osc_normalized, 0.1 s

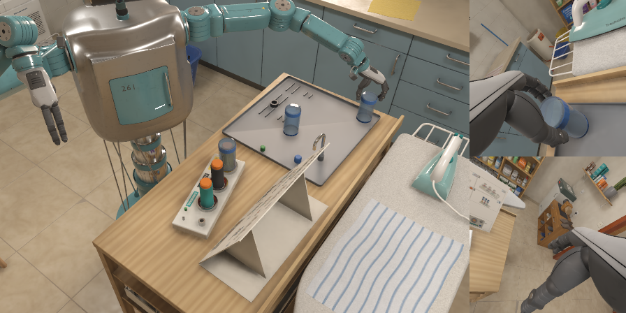R 442 -273 443, 0 0 -100, 100 0 0, 96, tips 15 -12 123, 21 106 124, 4 106 125. L 370 792 112, 0 0 -100, -40 -91 0, 66, tips 15 -6 125, 24 -87 125, 6 -87 126. Base. Camera 1342 -221 1142, -63 29 -72, 43 90 0

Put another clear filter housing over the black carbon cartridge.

[0.000, 0.000, 0.000, 0.000, 0.000, 0.000, -1.00, 0.000, 0.000, 0.000, 0.000, 0.000, 0.000, 0.000, 0.000, 0.000, 0.000, 0.000, 0.000, 0.000, 0.000, 0.000, -0.25, 0.001, -0.031, 0.000, 0.000, 0.030, 0.000, -0.003, 0.042, 0.000, 0.000, 0.000, 0.000]
